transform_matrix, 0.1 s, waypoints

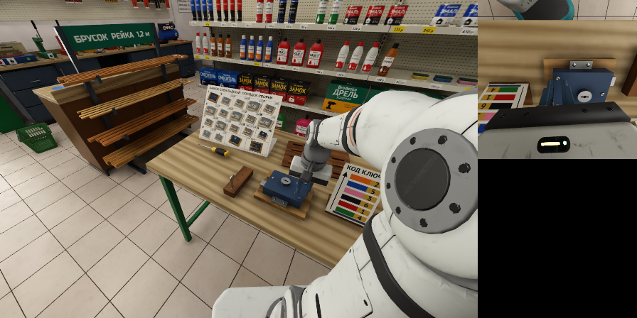R 388 -77 104, 1 0 -100, 46 89 0, 15. Base. Camera 9 148 563, 77 -2 -64, -3 -100 0
matrix: -0.886 0.464 0.009 0.388 0.464 0.886 -0.004 -0.077 -0.010 0.000 -1.000 0.104; gripper: 0.015
base: 0.000 0.000 0.000

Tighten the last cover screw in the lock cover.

matrix: -0.886 0.464 0.009 0.389 0.464 0.886 -0.004 -0.077 -0.010 0.000 -1.000 0.092
base: -0.001 0.000 0.000
